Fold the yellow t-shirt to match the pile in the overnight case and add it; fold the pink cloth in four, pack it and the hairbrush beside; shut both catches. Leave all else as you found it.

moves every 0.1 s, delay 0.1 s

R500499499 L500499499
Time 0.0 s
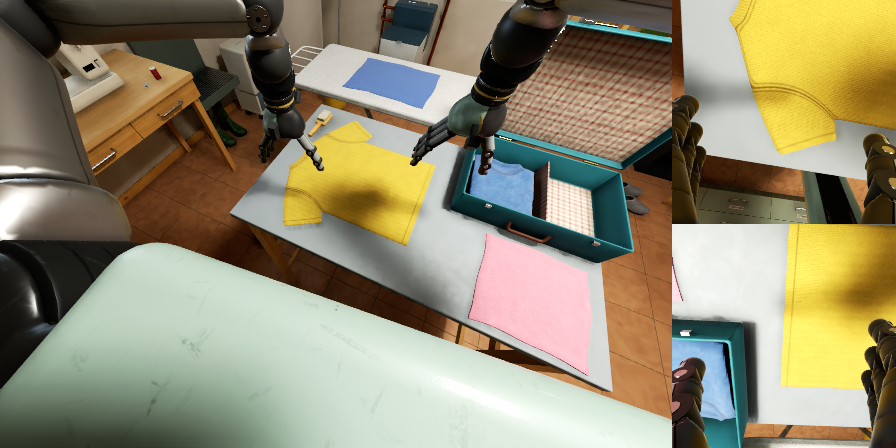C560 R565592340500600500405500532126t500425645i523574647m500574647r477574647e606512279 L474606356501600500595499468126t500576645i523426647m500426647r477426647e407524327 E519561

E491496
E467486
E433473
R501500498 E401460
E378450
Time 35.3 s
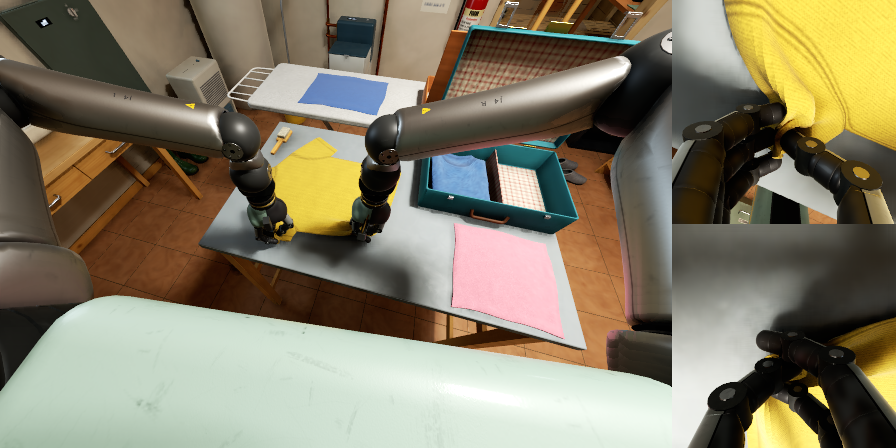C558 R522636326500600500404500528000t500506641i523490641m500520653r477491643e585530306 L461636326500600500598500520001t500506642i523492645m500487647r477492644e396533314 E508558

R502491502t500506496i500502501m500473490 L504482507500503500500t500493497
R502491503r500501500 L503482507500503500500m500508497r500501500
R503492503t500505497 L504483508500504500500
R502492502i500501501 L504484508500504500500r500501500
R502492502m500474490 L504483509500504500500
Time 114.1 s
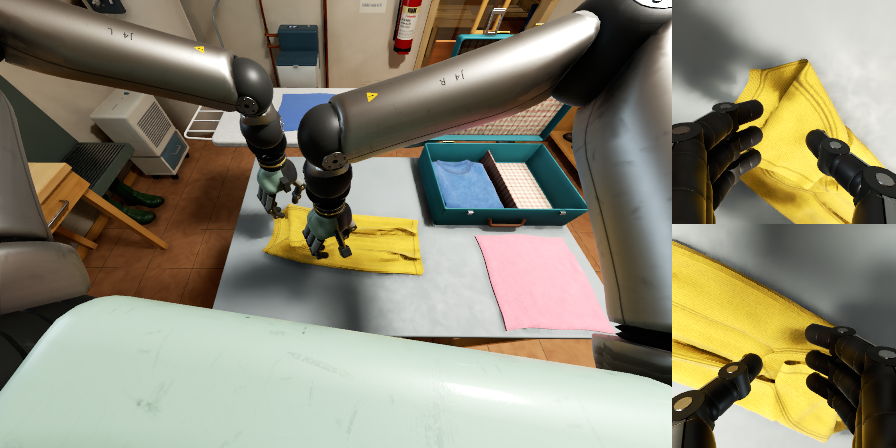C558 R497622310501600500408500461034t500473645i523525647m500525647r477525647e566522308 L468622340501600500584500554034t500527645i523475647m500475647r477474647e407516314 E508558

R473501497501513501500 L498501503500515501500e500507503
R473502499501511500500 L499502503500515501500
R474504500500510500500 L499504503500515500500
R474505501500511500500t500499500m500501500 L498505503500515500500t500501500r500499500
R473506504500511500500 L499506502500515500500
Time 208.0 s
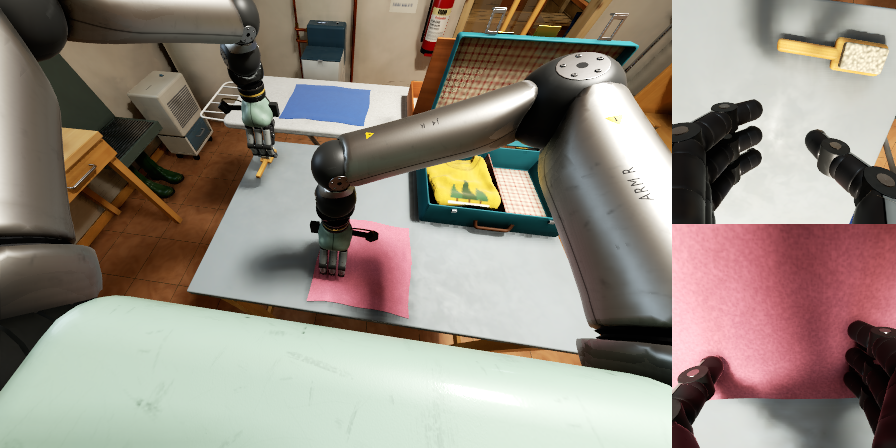C558 R501639312500600499486499401100t500440645i523558647m500558647r477558646e568538311 L453610384500600500512500599034t500527645i523474647m500475647r477474647e419516319 E508558

R501501501501500500500
R500500503
R499500506m500499500
R498501509
R497501512
R496501514
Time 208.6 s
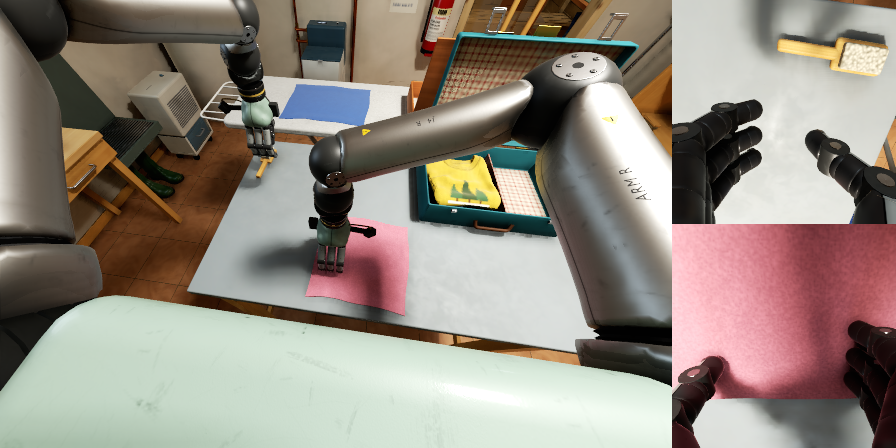C558 R500639315500600500486500401100t500441645i523558646m500558647r477558646e567538311 L453610384500600500512500599034t500527645i523474647m500475647r477474647e419516319 E508558

R495501516501499500500m500499500
R496500517
R496500517
R496501517
R497501516
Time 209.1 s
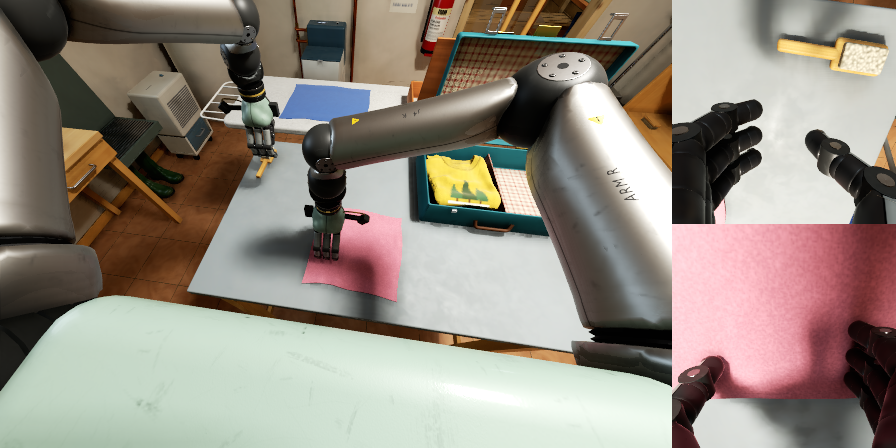C558 R497638324500600500487500401100t500441645i523558646m500558647r477558646e564538312 L453610384500600500512500599034t500527645i523474647m500475647r477474647e419516319 E508558

R498500516r500499501
R498500517501499500500m500499500
R498501517
R498500518t500500499
R498500517
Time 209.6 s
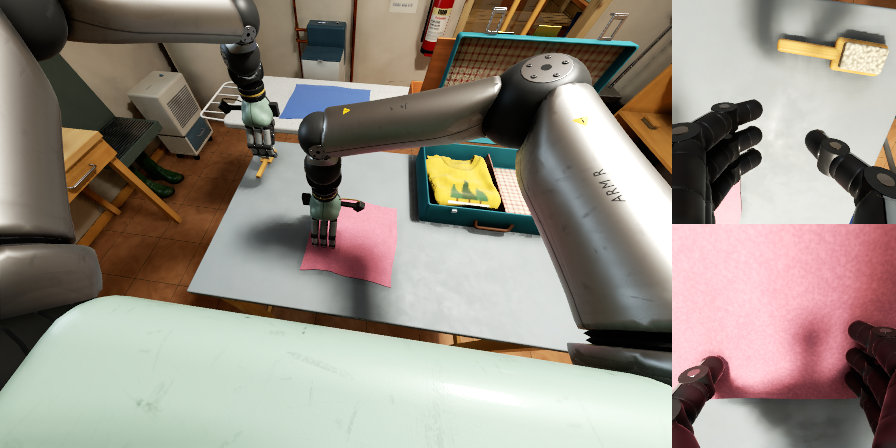C558 R495638333500600500488500401100t500441645i523558646m500558646r477559647e560538312 L453610384500600500512500599034t500527645i523474647m500475647r477474647e419516319 E508558

R498501517t500499499r500498500
R498500517m500499500
R498500517i500499501
R498501517t500499500r500498500
R499500517501499500500i500499501
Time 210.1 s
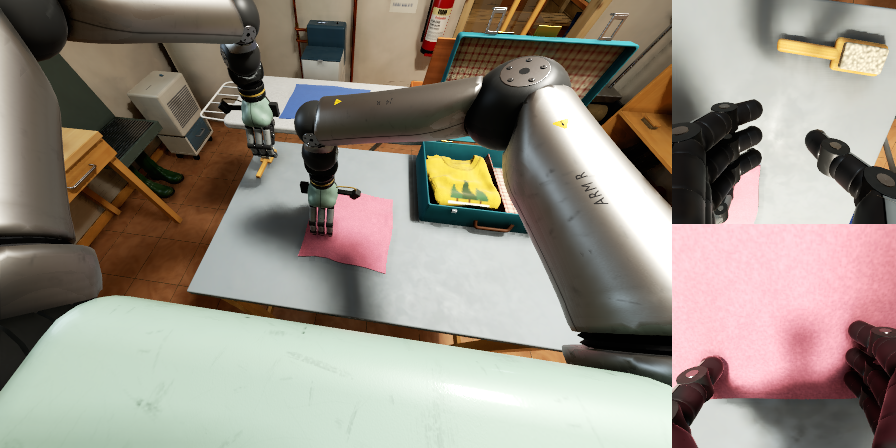C558 R493638343500600500488500401100t500440644i523559647m500558646r477558647e555539312 L453610384500600500512500599034t500527645i523474647m500475647r477474647e419516319 E508558

R499500517
R499500517
R499501517i500498500
R499500517t500500501
R499500517
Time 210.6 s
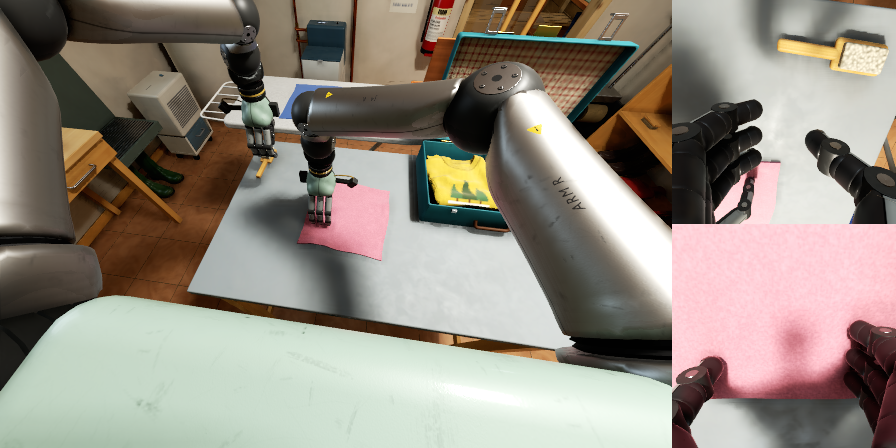C558 R492638352500600500489500401100t500440644i523559647m500558646r477558647e549540311 L453610384500600500512500599034t500527645i523474647m500475647r477474647e419516319 E508558

R500500516i500498500
R501500515
R501501512i500498500m500499501
R501500509
R501500505
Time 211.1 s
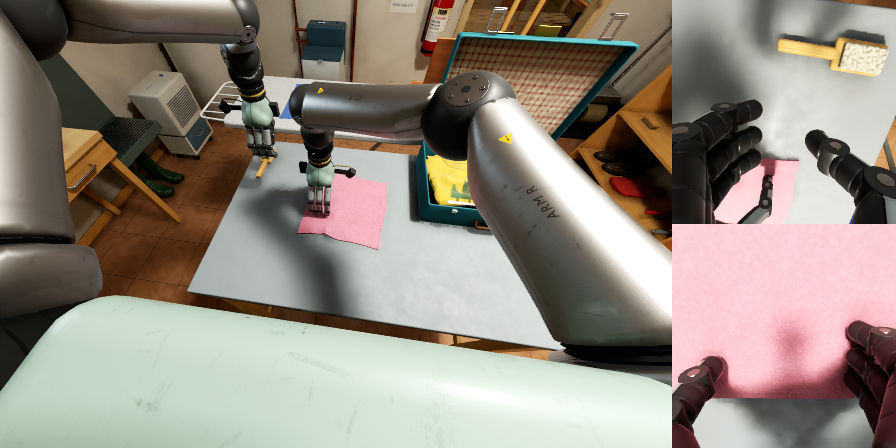C558 R491638360500600500489500401100t500440645i523558647m500558647r477558647e542541310 L453610384500600500512500599034t500527645i523474647m500475647r477474647e420516319 E508558

hold
hold
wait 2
R500501499501502500500
R499501499501503500500i500499500
R499500498500504500500i500499500
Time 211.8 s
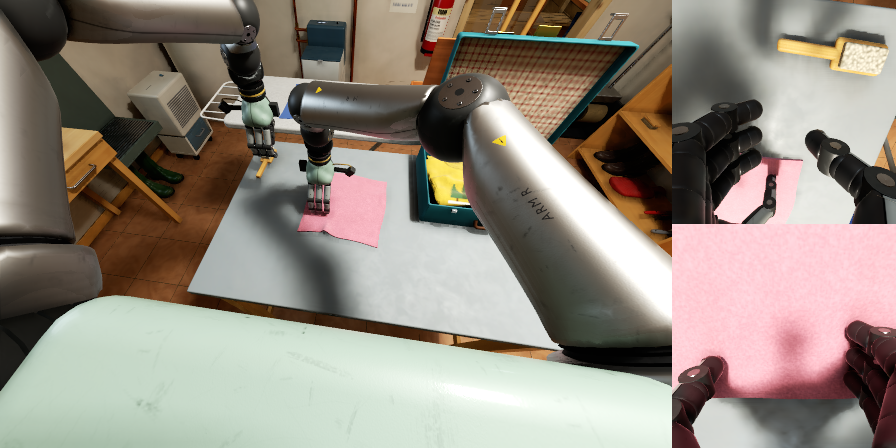C558 R491638361500600501488501401100t500440645i523557647m500558647r477558647e540542310 L453610384500600500512500599034t500527645i523474647m500475647r477474647e419516319 E508558

R499500498500504500500i500501500m500499500
R498501498501504500500t500500499i500501500
R498500498501504500500
R498500498500504500500r500500501
R498501498500503500500i500501500m500500499
